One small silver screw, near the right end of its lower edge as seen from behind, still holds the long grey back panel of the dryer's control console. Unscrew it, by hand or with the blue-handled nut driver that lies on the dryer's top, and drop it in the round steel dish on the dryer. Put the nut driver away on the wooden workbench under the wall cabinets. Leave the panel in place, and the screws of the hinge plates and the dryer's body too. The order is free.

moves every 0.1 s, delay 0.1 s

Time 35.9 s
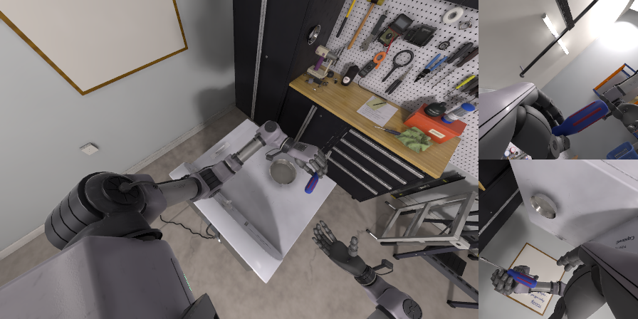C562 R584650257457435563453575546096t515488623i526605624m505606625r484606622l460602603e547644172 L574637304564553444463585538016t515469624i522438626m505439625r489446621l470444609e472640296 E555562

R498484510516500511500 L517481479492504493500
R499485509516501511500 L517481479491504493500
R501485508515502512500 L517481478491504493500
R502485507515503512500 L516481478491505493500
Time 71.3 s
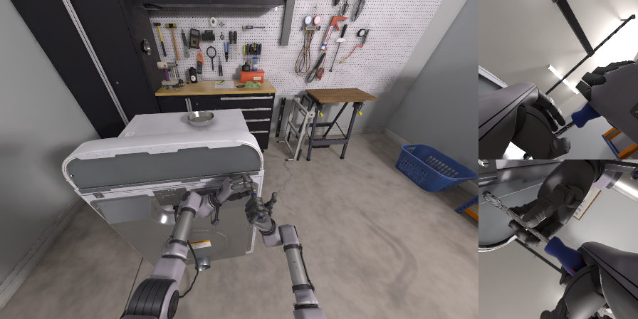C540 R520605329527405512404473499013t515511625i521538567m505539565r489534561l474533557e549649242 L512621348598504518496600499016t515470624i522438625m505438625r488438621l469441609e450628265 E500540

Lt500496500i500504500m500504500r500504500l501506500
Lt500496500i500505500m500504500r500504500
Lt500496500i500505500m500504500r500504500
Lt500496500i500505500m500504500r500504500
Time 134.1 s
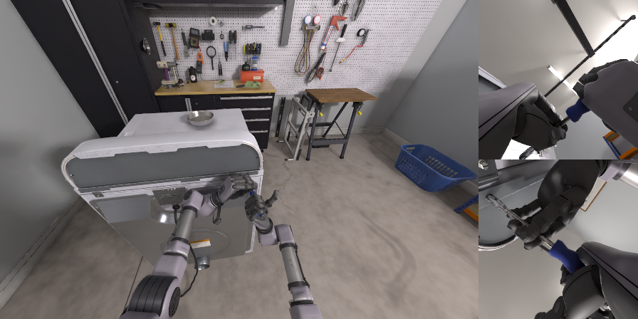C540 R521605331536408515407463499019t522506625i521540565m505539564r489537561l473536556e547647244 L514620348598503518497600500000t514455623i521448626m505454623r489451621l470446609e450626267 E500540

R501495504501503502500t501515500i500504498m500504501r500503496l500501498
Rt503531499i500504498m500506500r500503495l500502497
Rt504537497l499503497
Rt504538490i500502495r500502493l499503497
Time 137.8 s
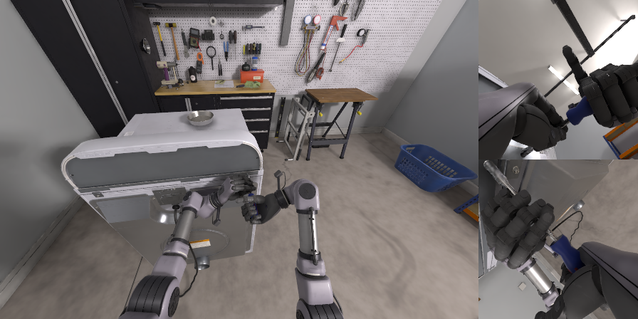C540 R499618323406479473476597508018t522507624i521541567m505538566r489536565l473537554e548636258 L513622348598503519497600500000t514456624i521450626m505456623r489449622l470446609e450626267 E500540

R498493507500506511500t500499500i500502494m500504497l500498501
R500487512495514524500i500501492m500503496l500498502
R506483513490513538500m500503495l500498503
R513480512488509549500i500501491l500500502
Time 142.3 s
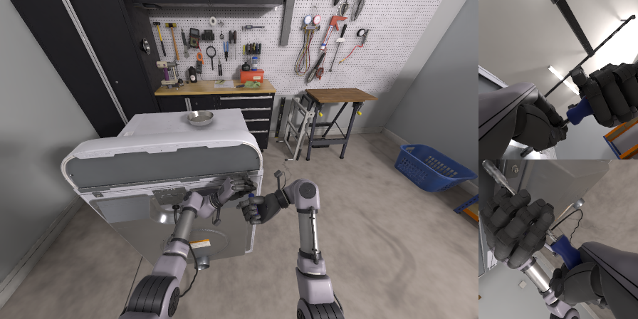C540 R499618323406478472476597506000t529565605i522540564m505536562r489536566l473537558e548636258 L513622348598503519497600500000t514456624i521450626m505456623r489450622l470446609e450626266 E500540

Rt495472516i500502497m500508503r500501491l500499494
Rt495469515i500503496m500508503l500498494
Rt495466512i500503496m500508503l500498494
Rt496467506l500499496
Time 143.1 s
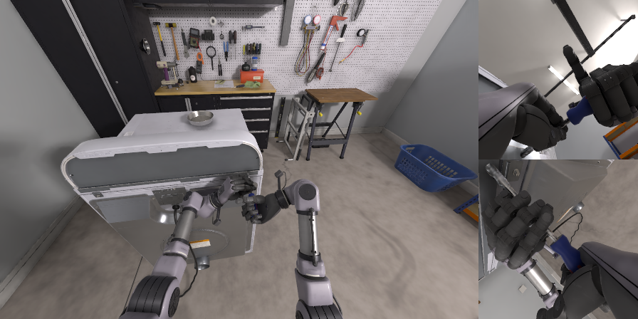C540 R499618323405480474477597509015t521509624i521539565m505539568r489534563l473536553e548636257 L513622348598503519497600500000t514456624i521450626m505456623r489450622l470446609e450626266 E500540

hold
hold
R498494507499505512500i500503497l500499498
R500488511495513525500l500498497
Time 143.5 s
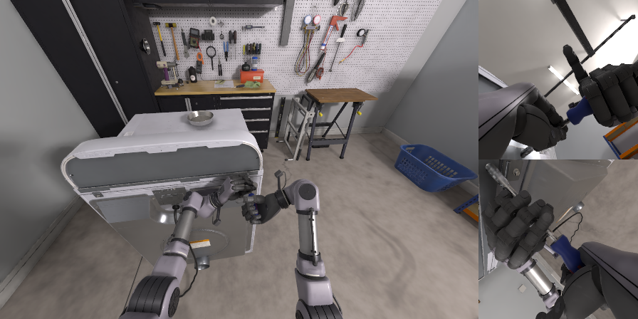C540 R499618323406480474477597508017t520507624i521540565m505538567r489535563l473537556e548636257 L513622348598503519497600500000t514456624i521450626m505456623r489450622l470446609e450626266 E500540

R505483512491513539500i500503496m500503495l500498496 Li498527486
R512480512489509549500l500499497
R518481510489504555500i500502494m500503495
R521484509492500557500m500503495l500501500 Li498528485
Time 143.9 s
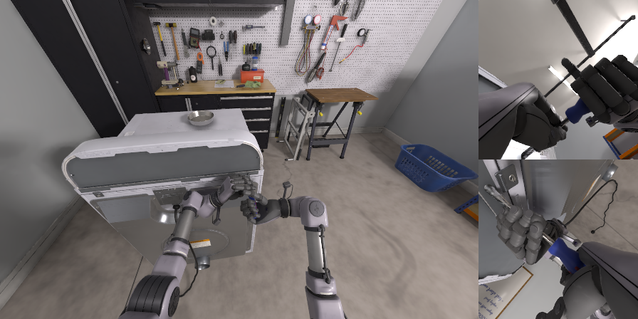C540 R501610327423436496436576504018t520507624i521541566m505538565r489535560l473535553e555645247 L513621348598503518497600500000t514456624i521449626m505455623r489450622l470446609e450626267 E500540

R523488509493499557500
R526492509493500558500
R527497509494501558500i500503496m500503498r500502496l500501503
R525500508494502554500m500505498r500502493l500502503 Lt507460474
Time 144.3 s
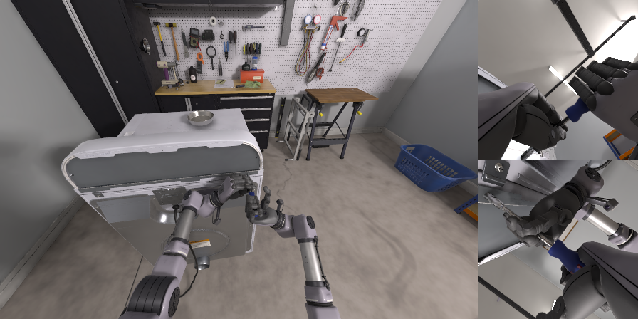C540 R513604329491401509400509498018t520506624i521540566m505539565r489536561l473536553e555649243 L513620348598503518497600500000t515455623i521449626m505455623r489451621l470446609e450626267 E500540

R516500507497502535500i500502494l500502503 Lr500505498
Ri500501492m500503495r500502495
R504498505i500500491m500501492l500501499 Lr500506497
Ri500501491m500500490l500500496
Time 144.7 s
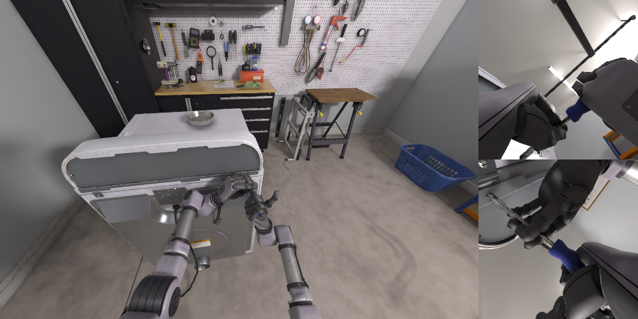C540 R521605330539409515408461500019t520507624i521540566m505541568r489535557l473537557e546648243 L514620348598503518497600500000t515455623i521449626m505455623r489451622l470446609e450626267 E500540

Rt500498500i500503498m500499495r500504502l500499497
Rt501514500i500505498m500500493r499507503l500499496
Rt503531500i501505500m500501492r499507503l500500496
Rt504537496m500502493r499507502l500501496
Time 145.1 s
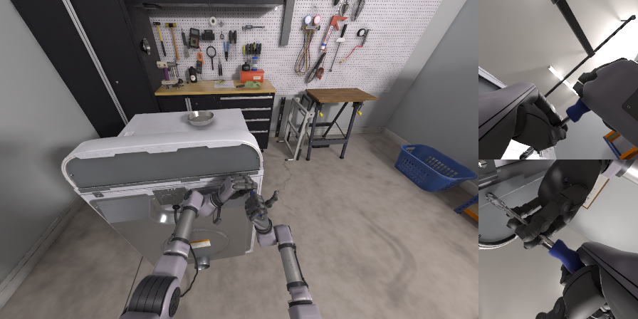C540 R522605330539409515408460499016t521509624i521540566m505538565r489536560l473535554e546647244 L514620348598503518497600500000t515455623i521449626m505455623r489451621l470446609e450626267 E500540

Rt505539488i500503496m500504496l500502498
R501497505501502501500t505538480i500501493m500505498r500505498l500502500
Rt504532481i500500492m500506501r500503495l500501501
Rt502522483i500500491m500507502r500502492l500501502
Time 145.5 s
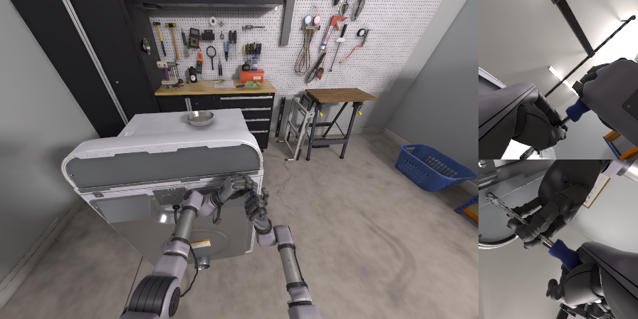C540 R522605330540410516409459500000t526557614i522541567m505538563r489538563l473537553e546647243 L513620348598502518498600500000t515455623i521449626m505455623r489451621l470446609e450626267 E500540

Rt502520483i500501492m500507503r500502491l500500502
Rt502520482m500507502r500502491l500499502
Rt501519482r500502492
hold
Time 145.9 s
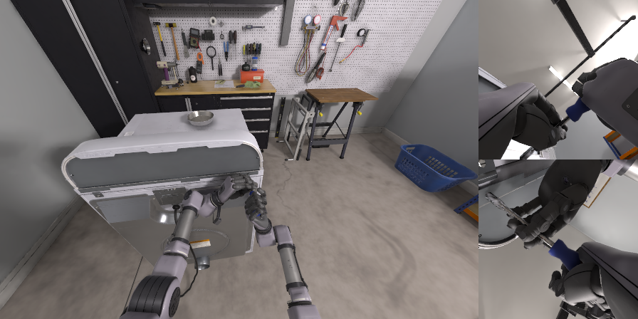C540 R522605330540410516409459500000t528563609i522542566m505540566r489536559l473536556e546647243 L513620348598502518498600500000t515455623i521448626m505455623r489451621l470446609e450626267 E500540

hold
R496494499513505488500
R489492493524507474500
R484492492527504460500
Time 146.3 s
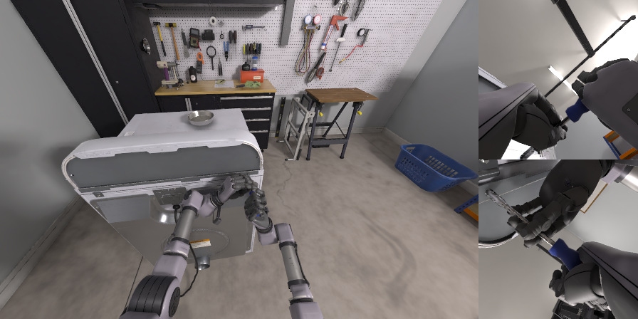C540 R519605329530405506405470500000t528564607i522542566m505540567r489536558l473536557e547647245 L513620348598503518497600500000t515455623i521449626m505455623r489451622l470446609e450626267 E500540

R481493493524501453500t501519482i500500495m500500494r500503500l500501496 Li498527486
R478497495521499448500i500501494m500501491r500505500l500501494
R477504496517500446500i500501492r499506501l500502493
R479509498515501445500t501519482m500501490r499507502
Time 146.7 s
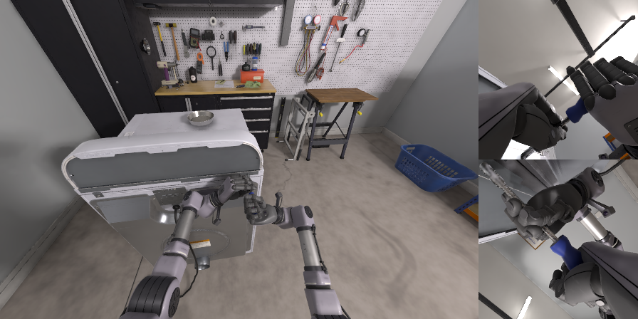C540 R508606324466408481407536496000t528564607i521541566m505537565r489534559l473536553e556643251 L513621348598503518497600500000t514455624i521449626m505455623r489450622l470446609e450626266 E500540

R483514500515502444500i500501492m500502493r499507503l500501498
R486518501515503443500t501520481m500504497r499507503l500500502
R491519503515503446500t502524479i500502497m500508504r500504497l500499507
R497512504513504463500t502525477i500503495m500508504l500499508
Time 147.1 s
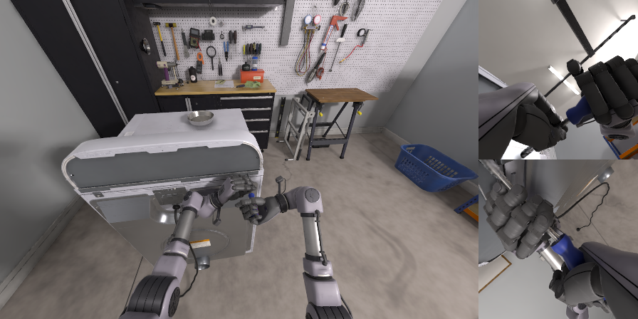C540 R499615322415457470455589500000t528564606i521540566m505533560r489533562l473536551e554638256 L513622348598503519497600500000t514456624i521450626m505456623r489450622l470446609e450626267 E500540

R500503505510504483500i500502494m500508504l500500508
Ri500501493m500508504r500505499l500502507
Rm500508504r499506501l499503503
Rt499508496m500508504l499503498
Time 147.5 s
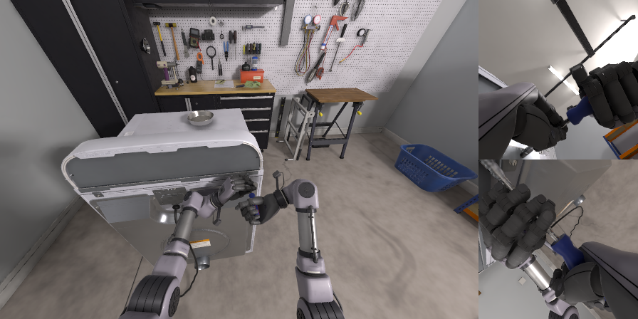C540 R498618322408476470474596504000t528565606i522542566m505536567r489532560l474535560e548636258 L513622348598503519497600500000t514456624i521450626m505456623r489450622l470446609e450626267 E500540

R500498504t495475515m500506500r499507503l500501494
Rt494470512i500501492m500504496l500501492
Rt494466510i500501491m500501492l500501492
Rt494462507r499508503l500501492
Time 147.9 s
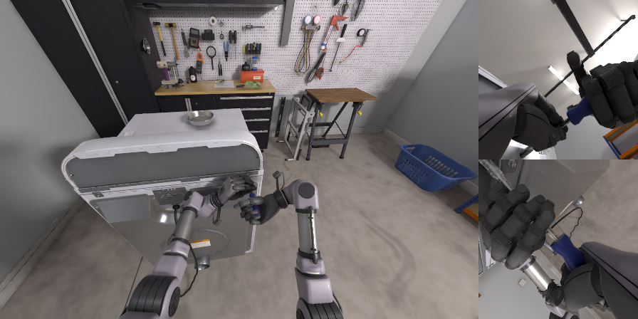C540 R498618323407477472475597504000t523541619i521539564m505541570r489531561l474534556e548636258 L513622348598503519497600500000t514456624i521450626m505455623r489450622l470446609e450626267 E500540

Rt496467503i500502494r499508503l499502494
Rt498481500i500503497r499508503l499503497
Rt499495499i500504498r499507502l499505501
Ri500505500l499505503
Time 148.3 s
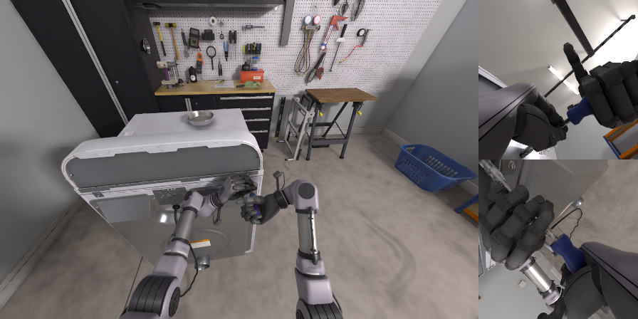C540 R498618323406478472476597505019t518506623i521539565m505540568r489532565l474534552e548636258 L513622348598503519497600500000t514456624i521450626m505455623r489450622l470446609e450626267 E500540

hold
Rt500502500i500502498l500501501
Rt500501500i500502495l500502501
Ri500502494l499503501
R500497505506500500500i500502494l499505501
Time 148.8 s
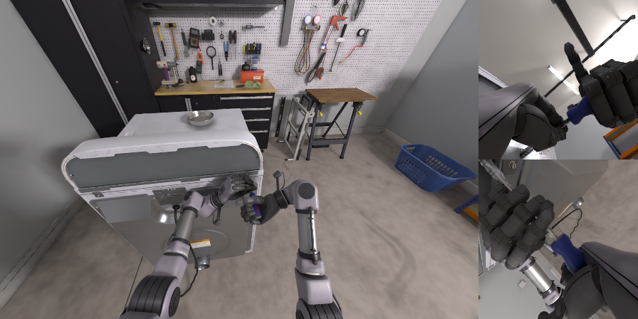C540 R498618323406478472476597505017t518508623i521540566m505540569r489536569l474534554e548636258 L513621348598503519497600500000t514456624i521450626m505455623r489450622l470446609e450626267 E500540

R501492509502507510500i500502494r500504497l499506502
R504486513498515522500
R509481514494516536500
R513479513492511547500i500501498l500499498
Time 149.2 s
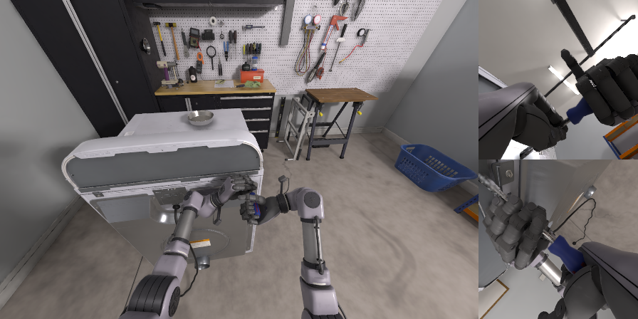C540 R499614325411456488455589504018t518508623i522541566m505540567r489539568l473537556e551640254 L513621348598503518497600500000t514456624i521450626m505455623r489450622l470446609e450625267 E500540

R518481511492506552500i500503497r500502499l500498496
R522485510493502555500i500503496r500502499l501497496
R524489510494500556500i500501493r500503499l500498495
R526493510494500556500i500500491
